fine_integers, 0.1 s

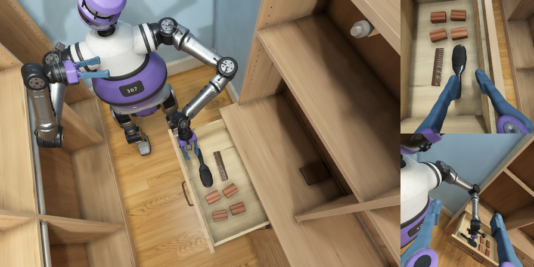R 281 -45 1400, -13 93 -36, 92 24 30, 100. L 561 175 936, 52 1 -85, 16 -98 9, 34. Camera 945 117 2107, -37 11 -92, 35 94 -3
28064,-4492,139974,-11144,-18062,-11251,10000,56115,17547,93611,29749,2770,8357,3440

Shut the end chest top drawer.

28079,-4516,139979,-11145,-18064,-11251,10000,56944,14345,95204,29265,5035,8457,2541
